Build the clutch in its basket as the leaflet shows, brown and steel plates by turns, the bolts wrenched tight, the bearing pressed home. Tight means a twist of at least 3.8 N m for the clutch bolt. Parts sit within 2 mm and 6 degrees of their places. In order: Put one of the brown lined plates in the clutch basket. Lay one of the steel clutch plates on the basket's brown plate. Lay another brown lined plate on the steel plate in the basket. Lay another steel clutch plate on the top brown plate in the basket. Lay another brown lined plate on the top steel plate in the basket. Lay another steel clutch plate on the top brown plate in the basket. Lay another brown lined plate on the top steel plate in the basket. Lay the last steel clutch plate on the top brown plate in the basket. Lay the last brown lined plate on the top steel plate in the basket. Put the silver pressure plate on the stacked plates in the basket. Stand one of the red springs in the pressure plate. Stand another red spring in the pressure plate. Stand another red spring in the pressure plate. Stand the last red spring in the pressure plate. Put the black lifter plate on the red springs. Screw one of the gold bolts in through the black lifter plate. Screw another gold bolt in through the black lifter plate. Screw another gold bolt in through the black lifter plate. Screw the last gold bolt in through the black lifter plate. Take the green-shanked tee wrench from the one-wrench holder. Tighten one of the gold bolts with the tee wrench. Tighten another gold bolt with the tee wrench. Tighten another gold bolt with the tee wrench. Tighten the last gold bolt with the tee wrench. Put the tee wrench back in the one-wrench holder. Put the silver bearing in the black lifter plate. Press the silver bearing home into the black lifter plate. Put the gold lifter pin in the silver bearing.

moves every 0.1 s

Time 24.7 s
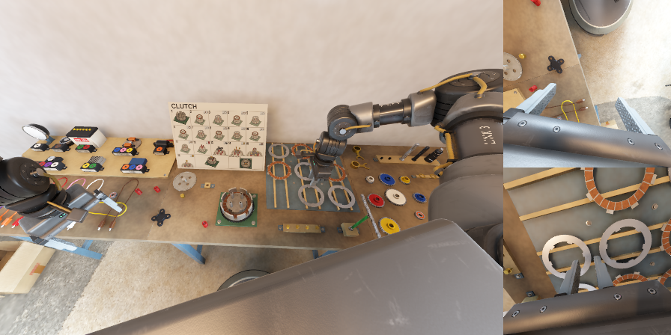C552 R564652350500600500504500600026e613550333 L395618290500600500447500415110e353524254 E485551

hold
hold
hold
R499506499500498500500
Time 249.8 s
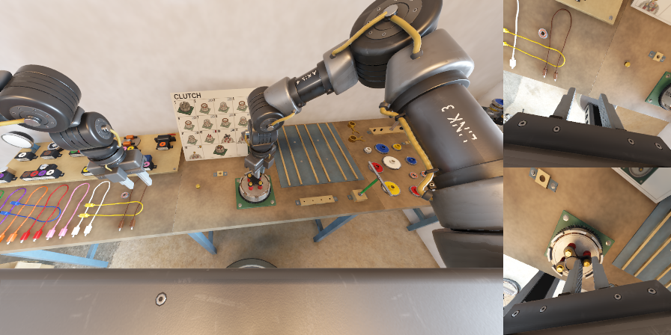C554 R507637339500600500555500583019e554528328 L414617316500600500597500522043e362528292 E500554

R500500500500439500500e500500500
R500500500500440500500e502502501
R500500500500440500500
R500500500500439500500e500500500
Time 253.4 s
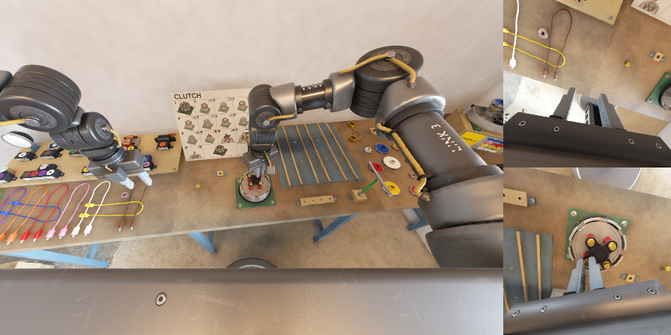C554 R507638339500600500413500450009e563546332 L414617316500600500597500522043e362528292 E500554

R501499500500474500500
R501499500500452500500e496488499
R500499500500441500500
R499499499500439500500
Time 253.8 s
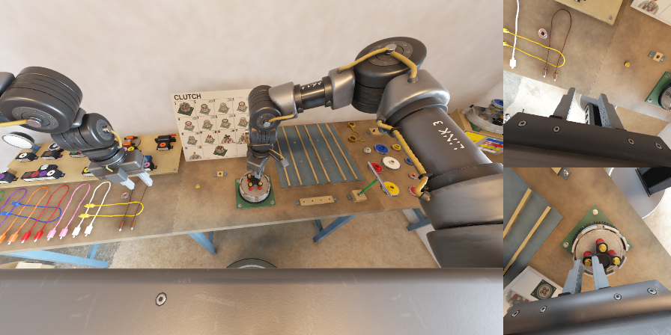C554 R507638339500600500465500406019e562543331 L414618316500600500597500522043e362528292 E500554

R500500499500439500500e492485497
R500500500500440500500
R500500499500440500500
R500499500500440500500
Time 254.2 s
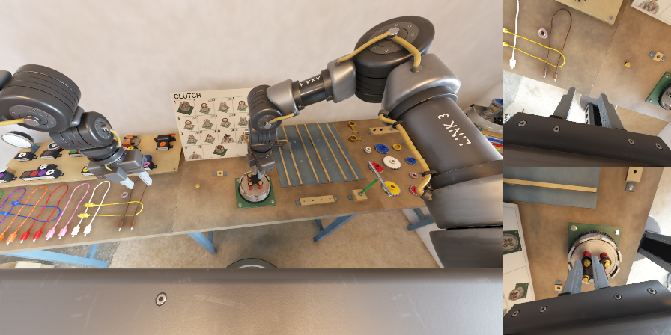C554 R507637339500600500551500414019e559536330 L414617316500600500597500522043e362528292 E500554

R500499500500440500500e494486497
R500500500500440500500
R500500500500439500500e491485496
R500500500500439500500
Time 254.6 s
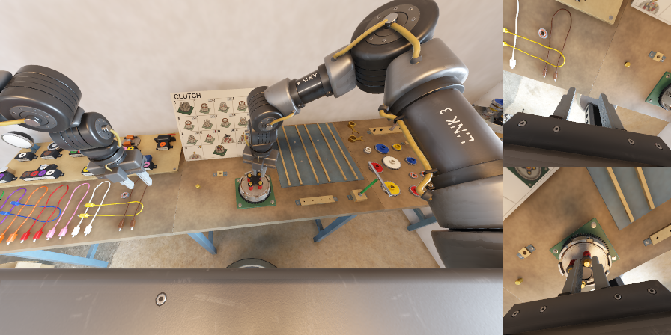C554 R507637339500600500599500487019e556531329 L414617316500600500597500522043e362528292 E500554

R500499500500439501500
R500500499500440501500e498495498
R500500500500440500500e501500500
R501500500500440500500e500500500
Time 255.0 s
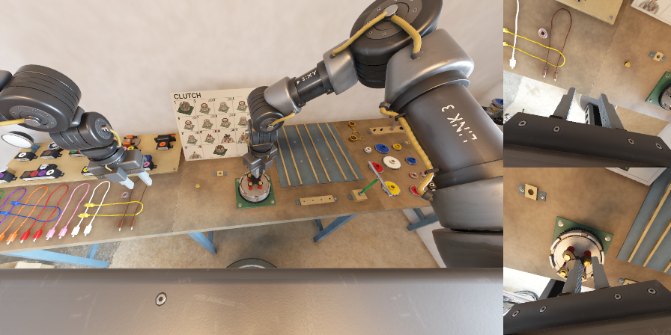C554 R507637339500600500573500568019e554528328 L414617316500600500597500522043e362528292 E500554

R501500500500439500500e503502501
R500500500500439500500
R500500500500440500500e500500500
R500499500500441500500
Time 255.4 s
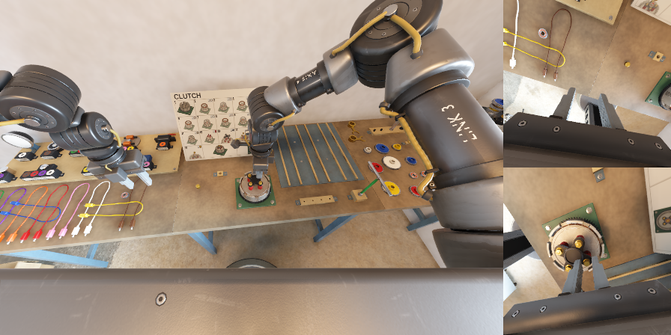C554 R507637339500600500492500600019e554528328 L414617316500600500597500522043e362528292 E500554

R500500499500439500500e500500500
R500500500500439500500e500500500
R500500500500439500500e503503501
R500499500500448500481
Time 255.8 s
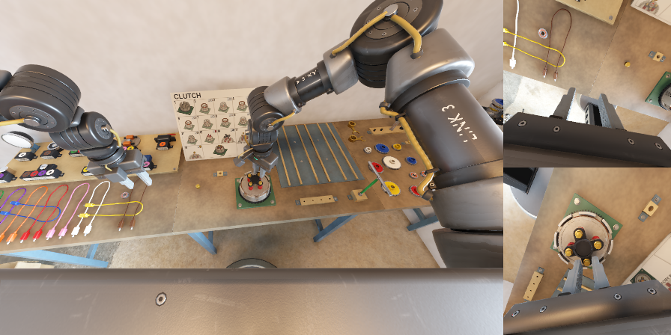C554 R507637339500600500418500557019e554527328 L414617316500600500597500522043e362528292 E500554

R500500500500490500500
R500500500500534500500
R500500500500556500500
R500500500500560500500
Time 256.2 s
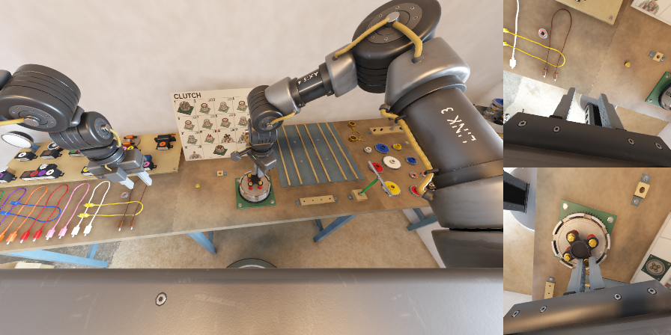C554 R507637339500600500452500588009e556530329 L414617316500600500597500522043e362528292 E500554

R500500500500560500500
R500500500500561500500
R500500500500560500500
R500500500500560500500
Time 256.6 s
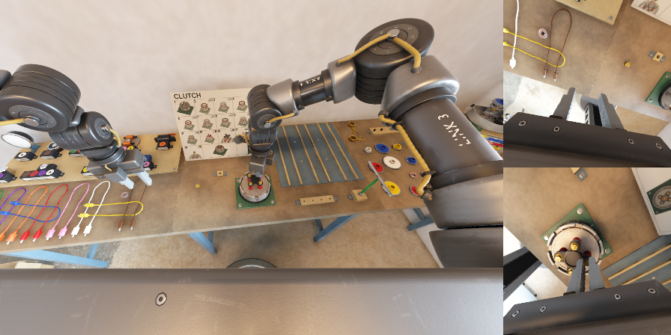C554 R507637339500600500539500592009e559537330 L414617316500600500597500522043e362528292 E500554

R500500500501561500500e505510502
R500500500501560500500
R500500500500561500500
R500500500500561500500
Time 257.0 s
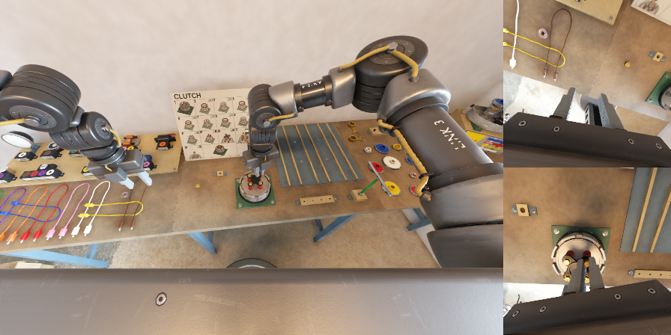C554 R507637339500600500596500527009e562542331 L414617316500600500597500522043e362528292 E500554

R500500500500560500500e500501500
R500500500500560500500
R500500500500560500500e500498500
R500500500500561500500e500499500
